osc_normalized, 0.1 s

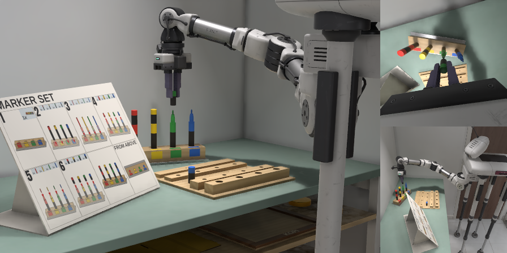R 857 -59 207, -2 1 -100, 0 -100 -1, 17. Base. Camera -597 1136 429, 74 -65 -17, -66 -76 1

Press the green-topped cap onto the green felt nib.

[0.000, 0.001, -0.013, 0.000, 0.000, 0.000, 1.00, 0.000, 0.000, 0.000]
